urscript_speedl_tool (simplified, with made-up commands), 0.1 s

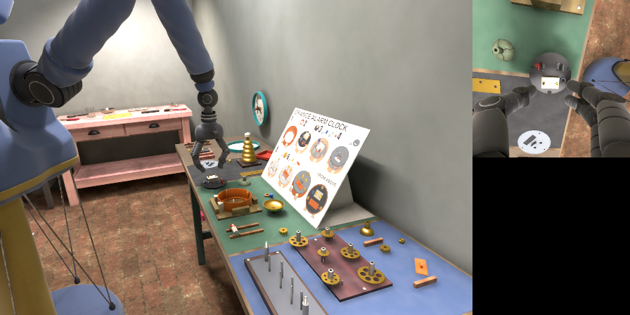R -123 402 1127, -4 100 0, -94 -4 -35, 53, tips 0 -39 177, 15 37 178, -15 37 178. Base. Camera 1281, -2 32 95, 100 6 0

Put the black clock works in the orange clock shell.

speedl(in_tool([0.009, -0.014, 0.022, 0.00, 0.00, 0.00]), a=5)
rq_move(166)
set_thumb([0.000, 0.000, 0.000])
set_index([0.000, 0.000, 0.000])
set_middle([0.000, 0.000, 0.000])
set_base([0.000, 0.000, 0.00])
